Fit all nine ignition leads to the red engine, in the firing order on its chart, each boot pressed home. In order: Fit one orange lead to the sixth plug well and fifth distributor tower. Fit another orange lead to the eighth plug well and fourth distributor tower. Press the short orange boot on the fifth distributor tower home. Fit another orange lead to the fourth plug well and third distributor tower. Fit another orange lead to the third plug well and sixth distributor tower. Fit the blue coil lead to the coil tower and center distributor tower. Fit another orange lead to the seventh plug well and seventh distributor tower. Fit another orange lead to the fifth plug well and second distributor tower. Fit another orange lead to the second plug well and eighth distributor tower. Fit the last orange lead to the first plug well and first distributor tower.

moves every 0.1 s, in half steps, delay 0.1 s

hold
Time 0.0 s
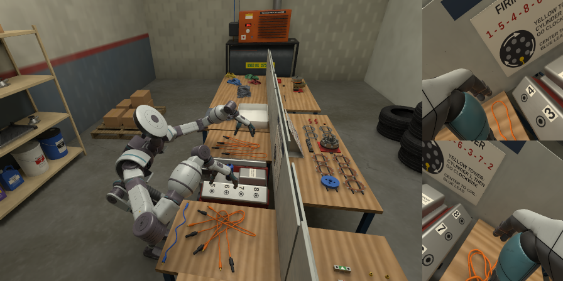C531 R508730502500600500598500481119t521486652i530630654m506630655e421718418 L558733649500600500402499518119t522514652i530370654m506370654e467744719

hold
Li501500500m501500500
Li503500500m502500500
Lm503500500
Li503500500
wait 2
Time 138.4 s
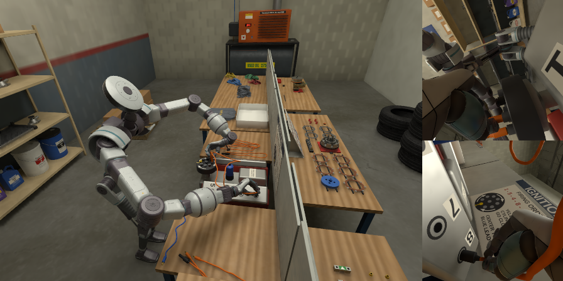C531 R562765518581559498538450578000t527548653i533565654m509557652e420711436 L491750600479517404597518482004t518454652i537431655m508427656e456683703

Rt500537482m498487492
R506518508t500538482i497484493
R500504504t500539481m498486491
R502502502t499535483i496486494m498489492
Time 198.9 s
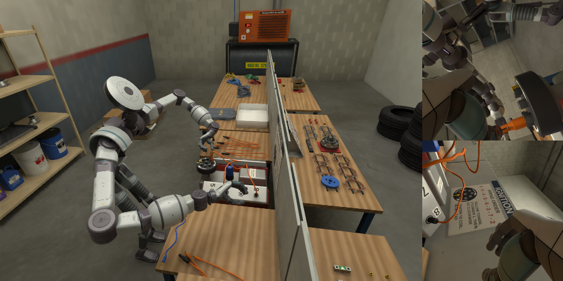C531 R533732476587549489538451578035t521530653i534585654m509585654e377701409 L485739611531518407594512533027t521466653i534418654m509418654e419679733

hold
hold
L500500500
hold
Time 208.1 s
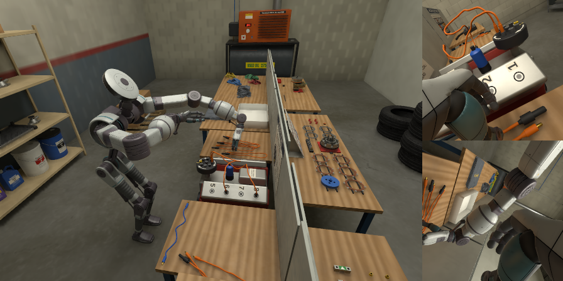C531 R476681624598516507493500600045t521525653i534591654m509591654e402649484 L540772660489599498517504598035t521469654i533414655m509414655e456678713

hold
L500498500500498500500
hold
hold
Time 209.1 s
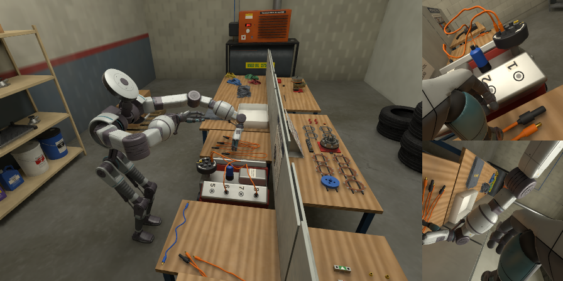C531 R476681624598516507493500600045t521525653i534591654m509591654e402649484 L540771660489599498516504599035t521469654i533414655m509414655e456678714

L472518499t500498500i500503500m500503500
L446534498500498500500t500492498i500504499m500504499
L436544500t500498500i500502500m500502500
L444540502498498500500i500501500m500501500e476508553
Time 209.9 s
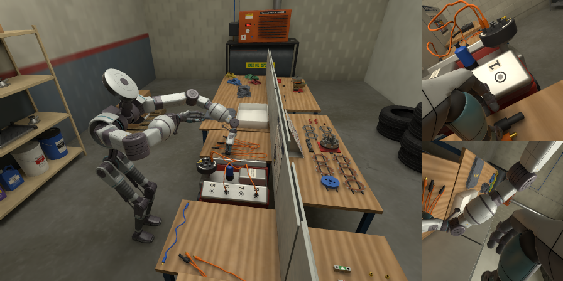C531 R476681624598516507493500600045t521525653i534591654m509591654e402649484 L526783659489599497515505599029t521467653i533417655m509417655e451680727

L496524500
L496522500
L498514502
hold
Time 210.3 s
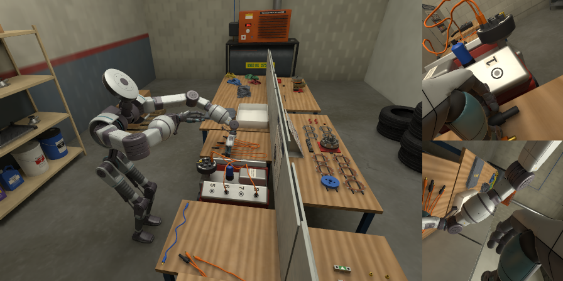C531 R476681624598516507493500600045t521525653i534591654m509591654e402649484 L525786659489599497515505599029t521466653i533417655m509417655e451681726

Lt500501500
hold
hold
L500506500
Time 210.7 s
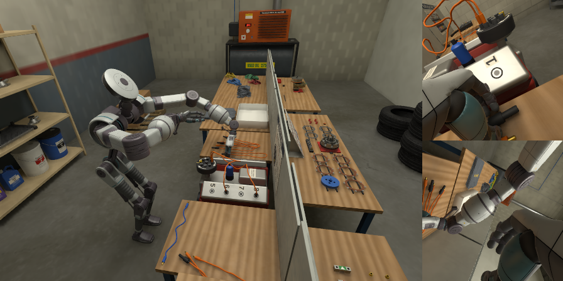C531 R476681624598516507493500600045t521525653i534591654m509591654e402649484 L525786659489599497515504599028t521466653i533417655m509417655e451681726

L500502500t500499500i500502500m500502500
Lt500496500i500505500m500505500
Li500505500m500505500
Lt500496500i500505500m500505500
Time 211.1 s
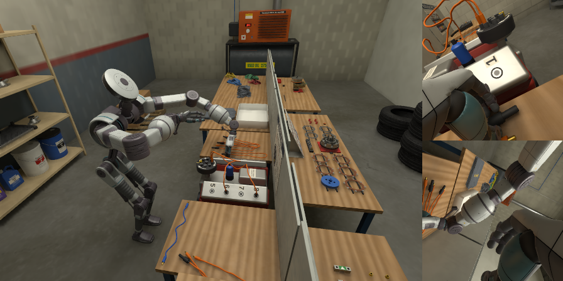C531 R476681624598516507493500600045t521525653i534591654m509591654e402649484 L525786660489599497515504599023t521465653i533421655m509421655e451681727

Lt500496500i500505500m500505500
Lt500495500i500505500m500505500
Lt500499500i500500499m500505500
Lt501493498i500504499m500503499
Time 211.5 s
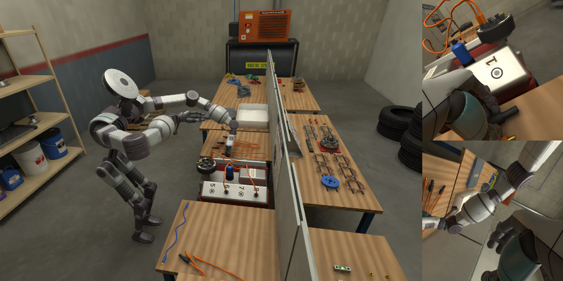C531 R476681624598516507493500600045t521525653i534591654m509591654e402649484 L525786659489599497515505599018t521464654i534425655m509426655e451681727

Lt502479494i498510497m500508496
Lt503467488i498516495m499513493
Lt504465486i497517494m499515492
Lt504465486i497518493m499516492
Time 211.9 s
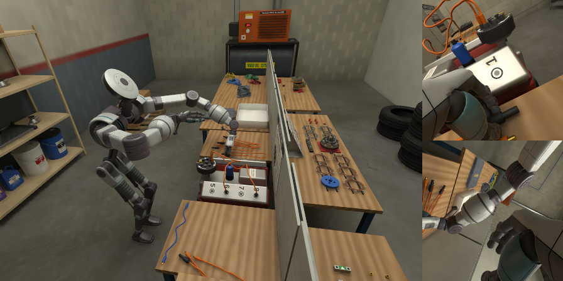C531 R476681624598516507493500600045t521525653i534591654m509591654e402649484 L525786659489599497515505599014t521460653i534426655m509427654e451682727

hold
hold
hold
L500478500
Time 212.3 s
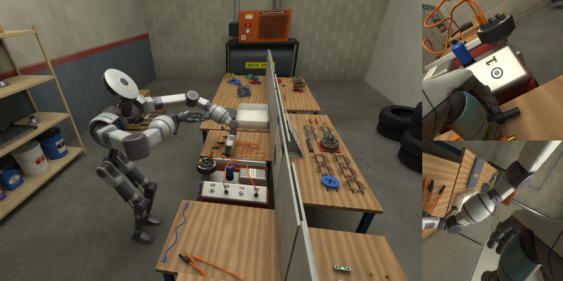C531 R476681624598516507493500600045t521525653i534591654m509591654e402649484 L525786659489599497515505599013t521460653i534426655m510427654e451682727

L500454500
L500438502
L494440504498498500500t504472490i497514495m498513494
L490436508492496498500t504476492i497512496m498511495
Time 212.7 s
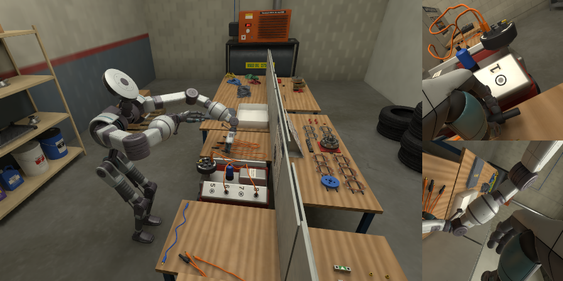C531 R476681624598516507493500600045t521525653i534591654m509591654e402649484 L525775660489599496514505599013t521460653i534426655m510427654e449675730

L486432514484494495500
L475426523474492495500t505474491i497514495m499512495e451480578
L467420529468490493500
L463418531464488491500t505471490i498516494m500513494
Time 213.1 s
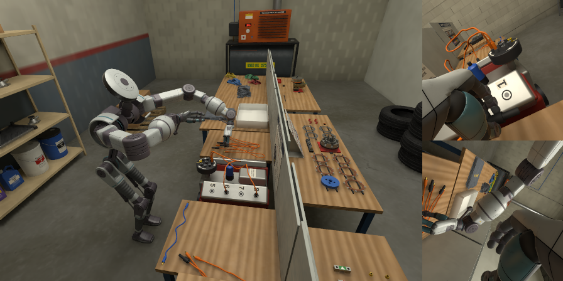C531 R476681624598516507493500600045t521525653i534591654m509591654e402649484 L522762662493598483510517598013t521460653i534426655m508427654e443671741

L465416529462488491500t504467487i497518493m500515493
L471416525462488491500t505466486i497519493m499516492
L477416521462488493500
L486414514462488493500
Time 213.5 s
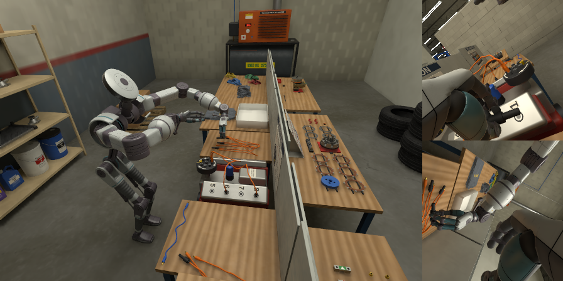C531 R476681624598516507492500600045t521525653i534591654m509591654e402649484 L515743667503591459504541591012t521460653i535426655m508428654e427672760

L492414510462488491500e448512544
L496412506462488491500e455512537
L498412506462488491500e459512531
L498412504462488491500
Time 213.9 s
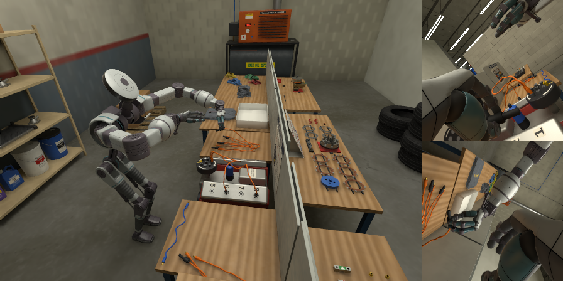C531 R476681624598516507493500600045t521525653i534591654m509591654e402649484 L514724668514577437499563577012t521460653i535426655m508428654e415675770

L498412504462488491500
L496416504462488491500
L496412504460488491500
L498414502462486491500
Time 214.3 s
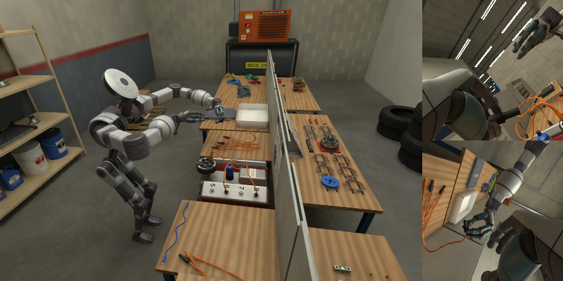C531 R476681624598516507493500600045t521525653i534591654m509591654e402649484 L513702668526554420498583555012t521460653i535426655m508428654e406678777

L498414502462486489500
L498414500462488489500e484508509
L498416500462488491500e490508506
L498414498462488491500e490508506
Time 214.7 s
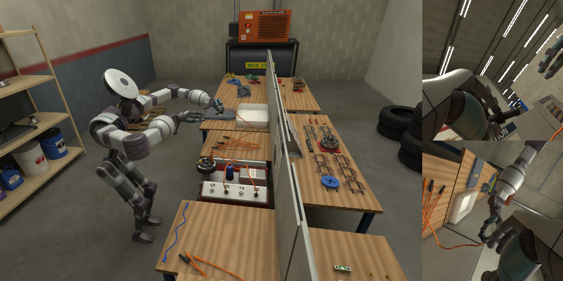C531 R476681624598516507493500600045t521525653i534591654m509591654e402649484 L513682668537529412500595532012t521460653i535426655m508428654e401680779

L498416500462488489500e496510502
L498418500464488489500e502510498
L500424498466488491500e502510498
L500440498472490493500e506508496
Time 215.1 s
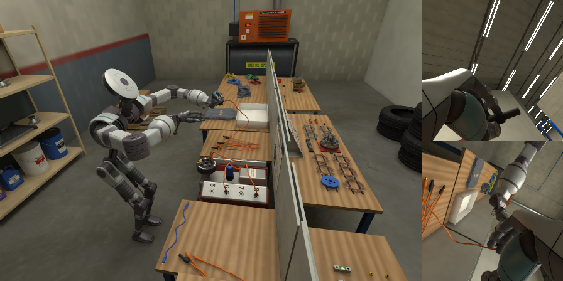C531 R476681624598516507493500600045t521525653i534591654m509591654e402649484 L513664668546504411506600508012t521460653i535426655m508428654e401682779

L500456498478492495500
L500464498482494495500
L498464498484496495500
L498466498486496496500
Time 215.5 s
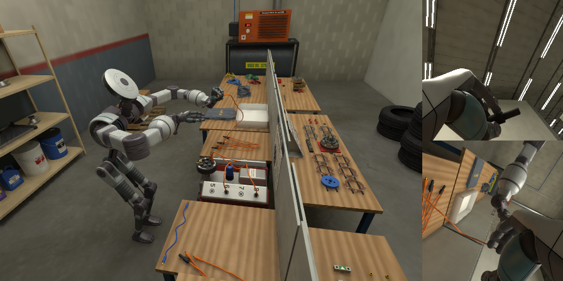C531 R476681624598516507493500600045t521525653i534591654m509591654e402649484 L513655668550491414508599494012t521460653i535426655m508428654e402683779

L500462498486494496500
L500462498484494495500
L500460500484494495500
L498460500486496496500
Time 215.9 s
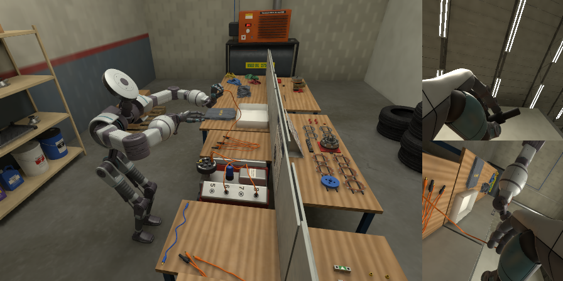C531 R476681624598516507493500600045t521525653i534591654m509591654e402649484 L514646668553480418512598484012t521460653i535426655m508428654e404684778

L498456498488496496500
L500454498e508490496
L500452500496498498500e504488498
L498452502e504484498
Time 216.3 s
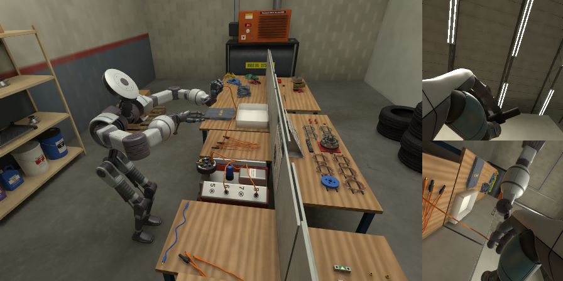C531 R476681624598516507493500600045t521525653i534591654m509591654e402649484 L514636668554475420514597479012t521460653i535426655m508428654e405683777

R500500506t500498500i500501500m500502500 L498450500e502488500
R507502528500496500500t500497500i500502500 L496434502e502486500
R516498555500494500500m500502500 L492416506e498482502
R523500579500492500500 L488400512e498476502
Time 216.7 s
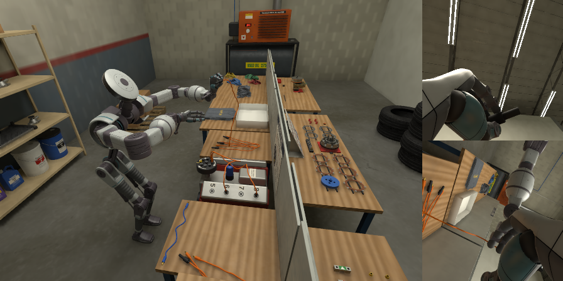C531 R477681630598516509490500600049t521523653i534593654m509593655e406649489 L513622668554474420514597478012t521460653i535426655m508428654e405680777

R525502593500490500500 L484394513e498474502
R525504599500488500500 L482390513e500474500
R525500597500488500500 L480386513e502472498
R525500597500488500500 L480388511e502472498
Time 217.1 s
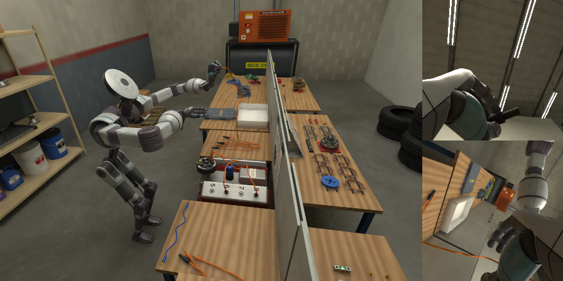C531 R483681650597516517483500599050t521523653i534593654m509593655e419648504 L509599671554474420514597479012t521460653i535426655m508428654e405674777

R527502595500488500500 L480388511
R527500597500486498500 L480388513
R527502597500486498500e541508577 L480390513
R525502597500488500500e537502577 L480388511
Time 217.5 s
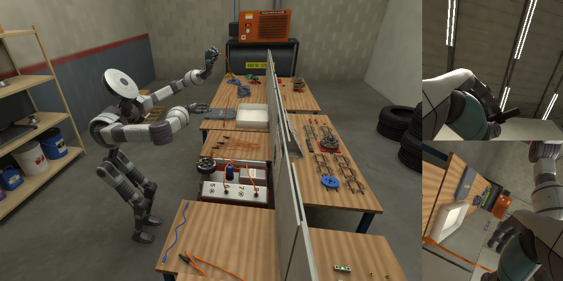C531 R488682671595516525474500597050t521523653i534593654m509593655e429649521 L505576673554474420514597479012t521460653i535426655m508428654e407668775

R525500593500488500500e533504577 L480390511e514464486
R521502579500490500500e528508567 L484408511e514466490
R516496561502492498500e518504551 L486424508e508470490
R507500532e509506526 L494460502e508486490
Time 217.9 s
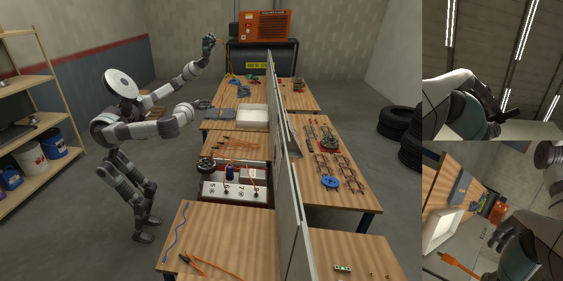C531 R493682689594516532468500595050t521523653i534593654m509593655e435650536 L502556675554474420514597479012t521460653i535426655m508428654e410661773

R504500508500498500500e504506508
R502500498e500502498 L500500500
hold
hold
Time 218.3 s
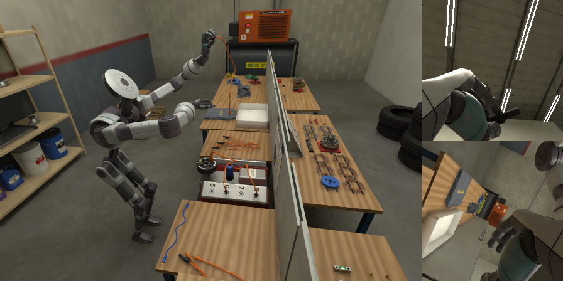C531 R493682690593516532467500594050t521523653i534593654m509593655e435650537 L502554675554474420514597478012t521460653i535426655m508428654e411661772

hold
L500500500
hold
hold
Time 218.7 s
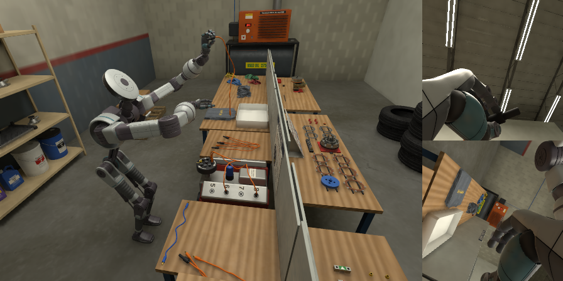C531 R493682690593516532467500594050t521523653i534593654m509593655e435650537 L502554676554474420514597478012t521460653i535426655m508428654e411661772

hold
hold
hold
hold
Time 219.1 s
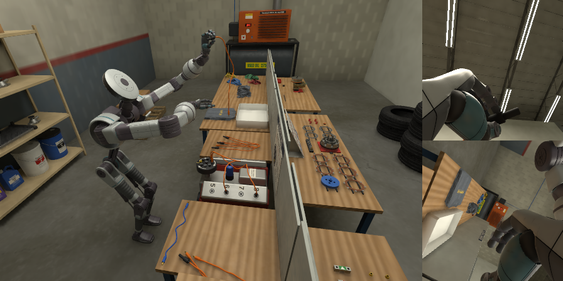C531 R493682690593516532467500594050t521523653i534593654m509593655e435650537 L502554675554474420514597478012t521460653i535426655m508428654e411661772

hold
hold
hold
hold
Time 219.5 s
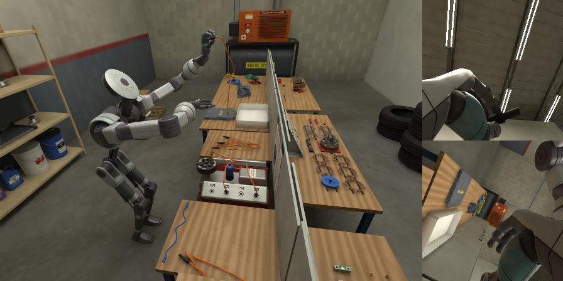C531 R493682690593516532467500594050t521523653i534593654m509593655e435650537 L502554675554474420514597478012t521460653i535426655m508428654e411661772

hold
hold
hold
hold
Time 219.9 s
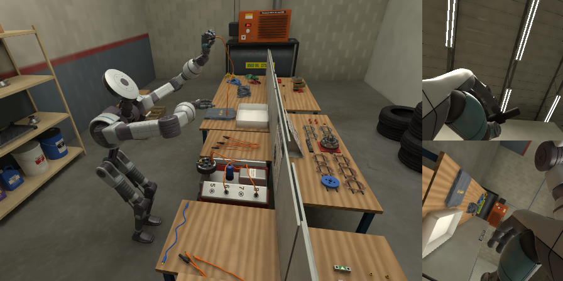C531 R493682690593516532467500594050t521523653i534593654m509593655e435650537 L502554675554474420514597478012t521460653i535426655m508428654e411661772

hold
hold
hold
hold
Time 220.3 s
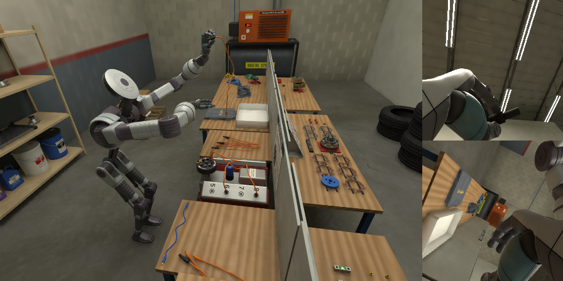C531 R493682690593516532467500594050t521523653i534593654m509593655e435650537 L502554675554474420514597478012t521460653i535426655m508428654e411661772

hold
hold
hold
hold
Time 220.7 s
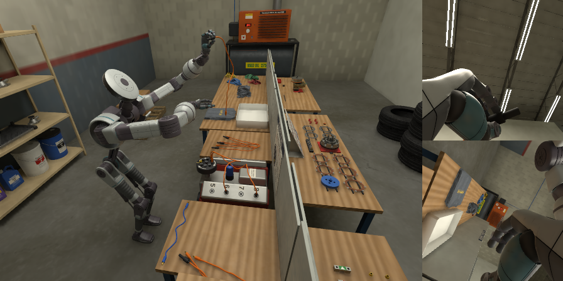C531 R493682690593516532467500594050t521523653i534593654m509593655e435650537 L502554675554474420514597478012t521460653i535426655m508428654e411661772

hold
hold
hold
hold
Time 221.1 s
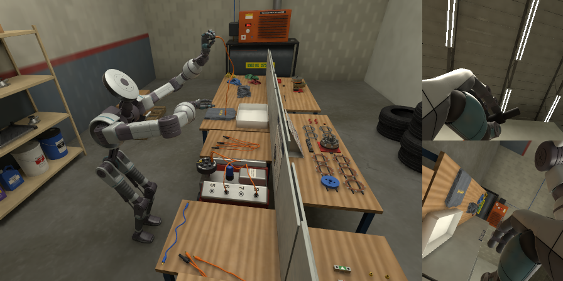C531 R493682690593516532467500594050t521523653i534593654m509593655e435650537 L502554675554474420514597478012t521460653i535426655m508428654e411661772

hold
hold
hold
hold
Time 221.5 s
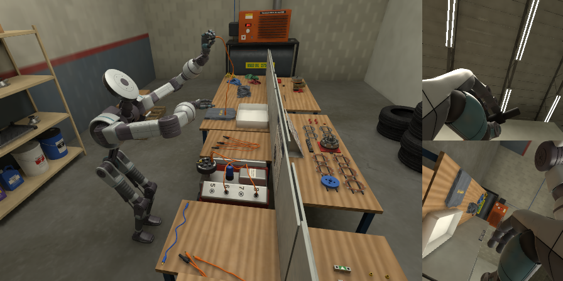C531 R493682690593516532467500594050t521523653i534593654m509593655e435650537 L502554675554474420514597478012t521460653i535426655m508428654e411661772

hold
hold
hold
hold
hold
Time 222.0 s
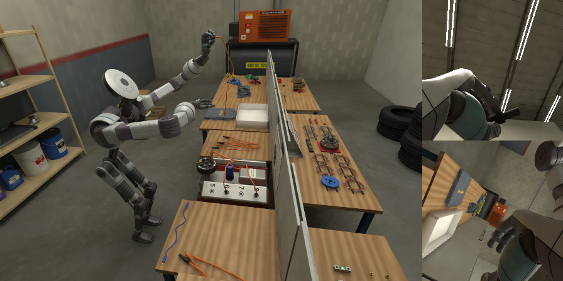C531 R493682690593516532467500594050t521523653i534593654m509593655e435650537 L502554675554474420514597478012t521460653i535426655m508428654e411661772

hold
hold
hold
hold
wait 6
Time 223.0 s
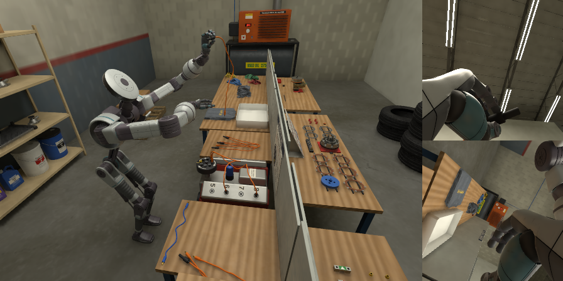C531 R493682690593516532467500594050t521523653i534593654m509593655e435650537 L502554675554474420514597478012t521460653i535426655m508428654e411661772

hold
R512512486498490500500t500503500i500497500m500497500
R527524473496480500500t500505500i500495500m500495500
R541534459496472500500t500501500i499500500m500499500
R548540456496468498500t501512498i499495499m500495498
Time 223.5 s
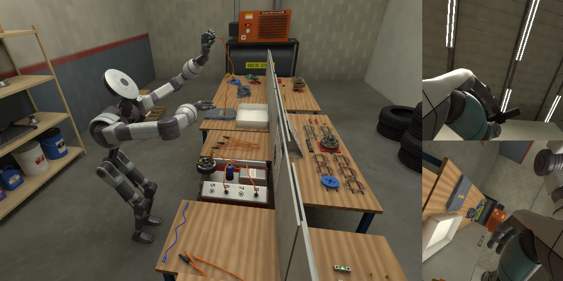C531 R497686686589516543456502590043t521526653i534590654m509590655e434654531 L501554676554474420514597478012t521460653i535426655m508428654e411661772

R552544454494466498500t500500501i500499500m500499500
R552544456494466498500t500504500i500498500m500497500
R549536468494470500500t501518496i499491499m500490498
R547532482496476500500t500503500i500499500m500499500
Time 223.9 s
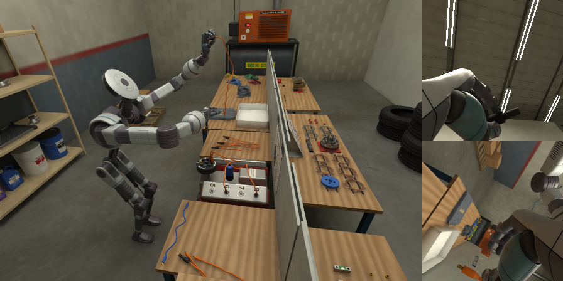C531 R506694678578517561438505578038t521530653i534588654m509587654e433660525 L502554675554474420514597478012t521460653i535426655m508428654e411661772

R542518501498484500500t500494501i500502501m500503501
R538512515498492500500i501505501
R535504527
R529502529
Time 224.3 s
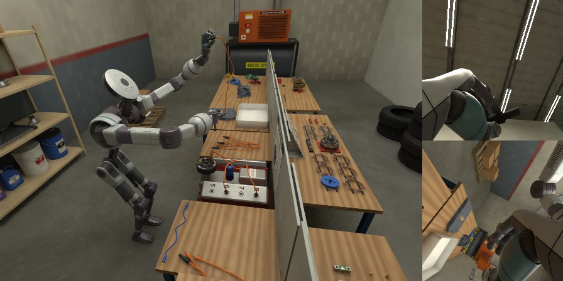C531 R515698680571518568430507571039t521528653i534588655m509588655e436664532 L502554675554474420514597478012t521460653i535426655m508428654e411661772

R517500519
hold
hold
hold
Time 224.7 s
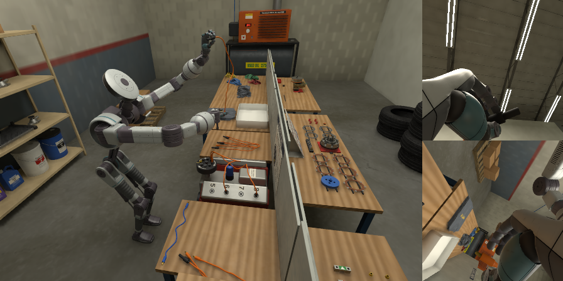C531 R518698683571518568430507571040t521528653i534588655m509588655e437665535 L502554675554474420514597478012t521460653i535426655m508428654e411661772

R500500500
hold
R500500504
R500500504
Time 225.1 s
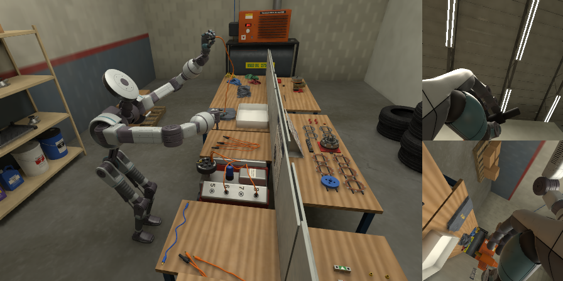C531 R518698683571518568430507571040t521528653i534588655m509588655e437665535 L502554676554474420514597478012t521460653i535426655m508428654e411661772

hold
hold
hold
R502498502496500508500t500503500i500498500m500498500
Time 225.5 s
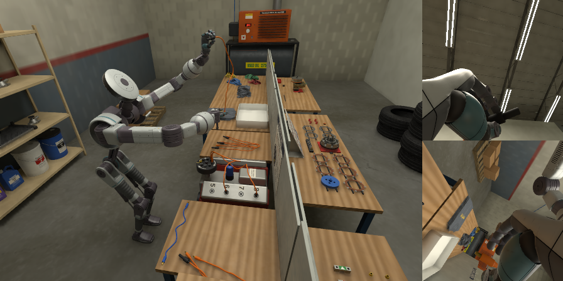C531 R518698683571518568430507571040t521528653i534588655m509588655e437665535 L502554675554474420514597478012t521460653i535426655m508428654e411661772

R504496504492500514500t500506500i500495500m500495500
R506494506491502516500t500506500i500495500m500495500
R504498504491502516500t500502500i500499500m500499500
Rt500506499i499497499m500497499
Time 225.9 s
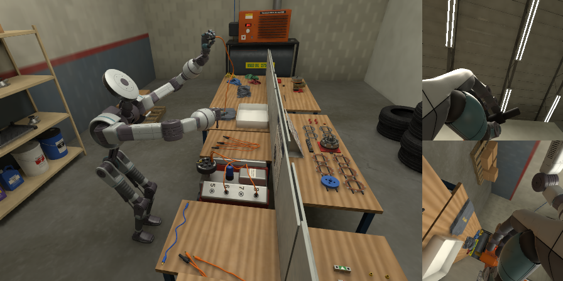C531 R518698684569529566430504572030t522533653i534583655m509584655e437655540 L502554676554474420514597478012t521460653i535426655m508428654e411661772

Rt500499500i500499500m500499500
Rt500505499i500496500m500496499
Rt500499500i500501500m500499500
Rt500503500i500497500m500496500
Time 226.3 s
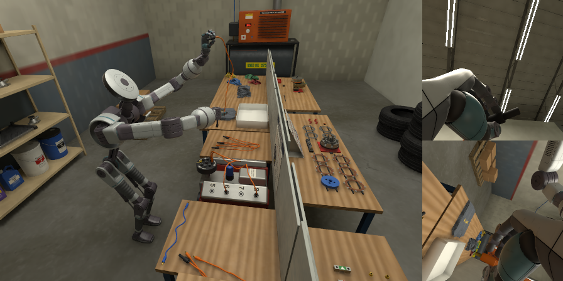C531 R519698684569530566430503572025t522536653i534581654m509581654e437654540 L502554675554474420514597478012t521460653i535426655m508428654e411661772

Ri500496500m500496500
Rt500503500i500496500m500496500
Rt500503500i500495500m500496500
Rt500503500i500496500m500496500
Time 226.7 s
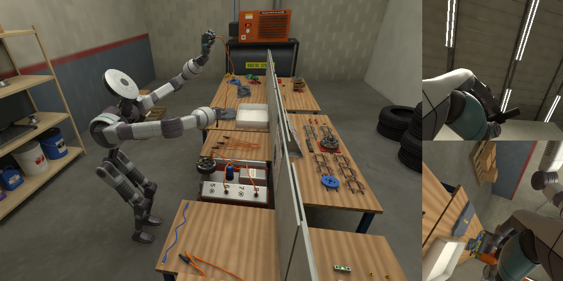C531 R519698684569530566430503572018t522538653i534577654m509577654e437654541 L502554676554474420514597478012t521460653i535426655m508428654e411661772

Ri500496500m500496500
Rt499503500i500495500m500496500
Rt499503500i500495500m500496500
Rt500499500i500499500m500496500
